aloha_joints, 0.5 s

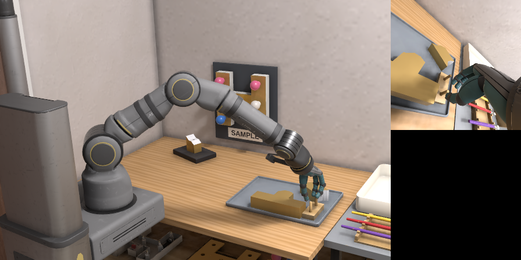R joints 46 50 -12 78 59 34 -80, 445 -419 74, 0 0 -100, 95 -30 0, 22, tips 13 22 104, 18 57 105, 3 57 105. Torso joints 536. Base. Camera -860 -980 759, 76 56 -32, 58 -81 -5
[0.810, 0.868, -0.217, 1.365, 1.037, 0.600, -1.391, 0.27, 0.013, 0.022, 0.104, 0.018, 0.057, 0.105, 0.003, 0.057, 0.105, 0.536, 0.000, 0.000, 0.000]

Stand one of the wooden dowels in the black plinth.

[0.823, 0.887, -0.197, 1.370, 1.056, 0.578, -1.422, 0.23, 0.013, 0.024, 0.104, 0.018, 0.055, 0.105, 0.003, 0.056, 0.105, 0.536, 0.000, 0.000, 0.000]
